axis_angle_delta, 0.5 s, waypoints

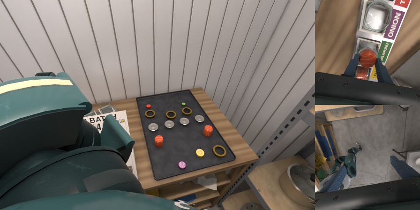R 113 -427 437, 0 0 -100, -34 -94 0, 110. L 71 745 100, -1 0 -100, -7 -100 0, 40. Base. Head 50 42. Camera 83 64 636, 48 57 -67, 77 -64 0

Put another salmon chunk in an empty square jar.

right position: 0.0 0.0 0.0
left position: 0.0 0.0 0.0; rotation: 0.85 -0.53 0.08 0.1; gripper: 6.1
base: 0.0 0.0 0.0
head: -0.1 0.0
